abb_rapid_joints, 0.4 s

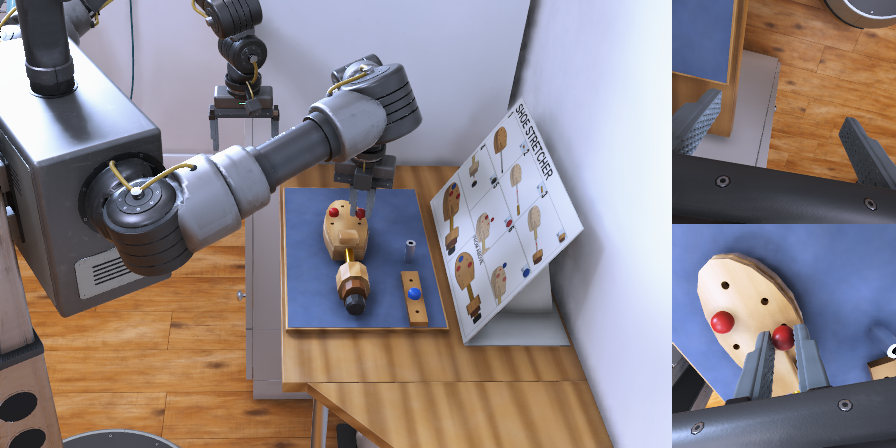R joints 104 4 -119 79 -65 19 119, 578 -77 84, 0 0 -100, 73 -69 0, 19. L joints 113 23 -111 119 -69 12 -117, 458 159 144, 2 0 -100, -85 52 -2, 104. Torso joints 705. Base. Camera -272 -1082 1057, 49 62 -61, 81 -58 6
T_ROB_R: MoveAbsJ [103.9,4.2,-118.5,79.0,-65.3,18.6,118.9], vmax, fine, tool0;
T_ROB_R: g_MoveTo 18.8;
T_ROB_L: MoveAbsJ [112.9,23.1,-111.3,119.0,-69.3,11.6,-117.2], vmax, fine, tool0;
T_ROB_L: g_MoveTo 104.4;
Set_torso [705.3];
Set_base [0.0,0.0,0.0];

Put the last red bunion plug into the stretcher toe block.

T_ROB_R: MoveAbsJ [103.0,4.3,-118.7,78.8,-64.9,18.1,118.6], vmax, fine, tool0;
T_ROB_R: g_MoveTo 0.0;
T_ROB_L: MoveAbsJ [112.9,23.0,-111.3,119.0,-69.3,11.6,-117.1], vmax, fine, tool0;
